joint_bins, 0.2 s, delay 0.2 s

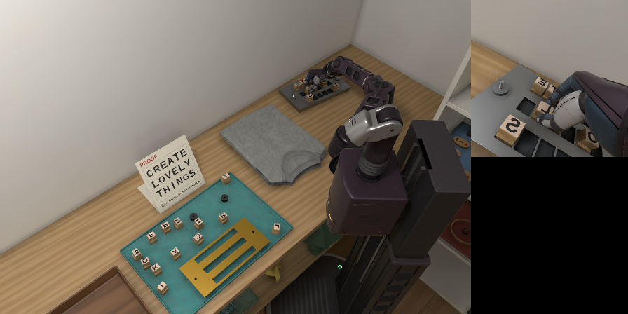R joints 99 127 -109 61 118 -42 -20, 100 -723 44, 23 11 -97, 57 -82 4, 7, tips 13 25 105, 13 51 106, 5 38 54, -9 35 48, -18 34 44. Torso joints 593. Base. Camera 384 696 1246, 1 -65 -76, -100 -3 1

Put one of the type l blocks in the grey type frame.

118 129 140 133 127 124 134 73 128 120 128 128 138 127 128 128 130 128 127 131 128 128 130 128 128 128 128
